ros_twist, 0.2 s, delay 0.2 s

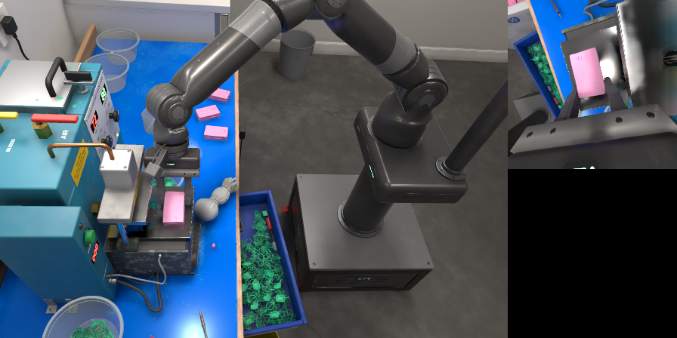R 693 331 158, 0 31 -95, 100 0 0, 44. Camera 591 801 856, -9 -62 -78, -100 4 8

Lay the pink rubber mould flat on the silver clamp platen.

twist: {linear: {x: 0.000, y: 0.000, z: 0.000}, angular: {x: 0.00, y: 0.00, z: 0.00}}
gripper: {position: 0.054}
